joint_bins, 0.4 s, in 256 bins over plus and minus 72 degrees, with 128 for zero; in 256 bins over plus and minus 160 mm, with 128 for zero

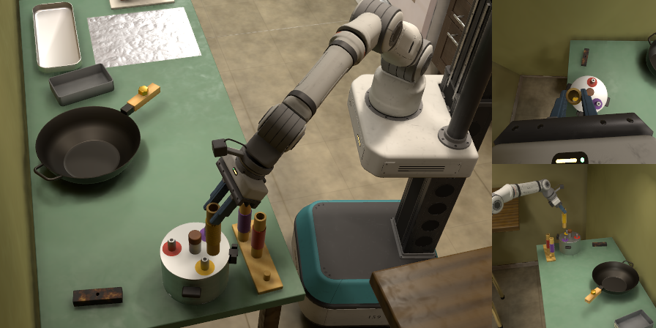R joints -54 44 54 -23 54 -138, 582 586 284, 53 19 -82, 34 -94 1, 25. Torso joints 511. Camera 600 1373 1250, -6 -69 -72, -100 4 5

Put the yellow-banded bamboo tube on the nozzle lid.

130 132 124 131 127 122 0 128
